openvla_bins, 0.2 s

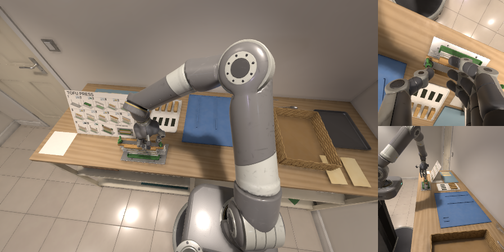R -194 80 777, 0 57 82, -97 18 -13, 28, tips 0 -27 176, 30 24 178, 0 24 178, -30 25 178. Base. Head 10 55. Camera 873, 0 -58 -82

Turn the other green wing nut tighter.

149 132 129 127 124 121 46 128 128 128 128 128 128 128 128 128 128 128 128 128 128 128 128 128
